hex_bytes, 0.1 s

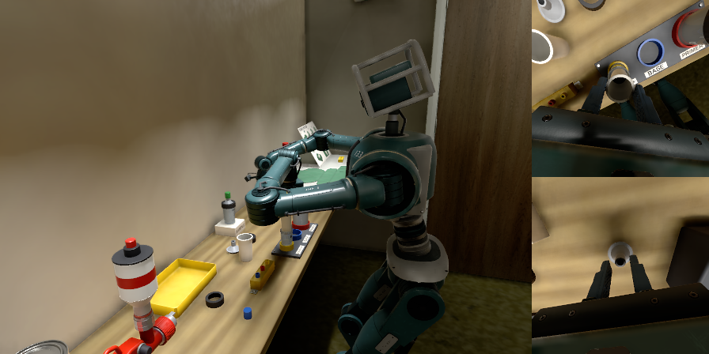R -28 550 1411, 1 100 0, 31 0 95, 29. L 50 452 1110, -6 99 14, 89 -1 45, 42. Base. Camera 606, -1 28 96, 100 5 0

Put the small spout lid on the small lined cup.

8007FE82B800800800BC87EC8018818008008009F3800800800
